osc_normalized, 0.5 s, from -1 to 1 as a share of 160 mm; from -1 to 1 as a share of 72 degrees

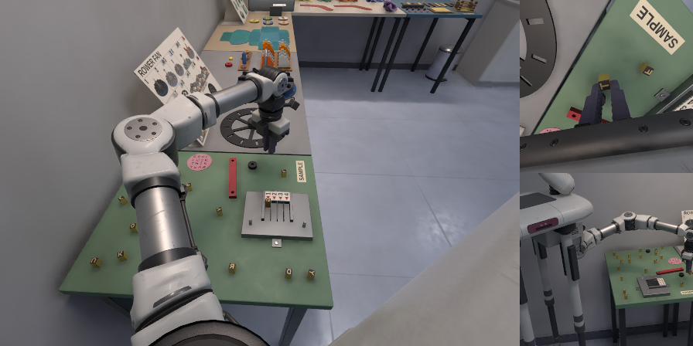R 734 -370 73, 0 0 -100, -96 -26 0, 13. Base. Camera 239 -41 574, 60 -35 -72, -51 -86 0

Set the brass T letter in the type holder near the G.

[-0.686, 0.288, 0.054, 0.005, 0.001, 0.341, 0.82, 0.000, 0.000, 0.000]
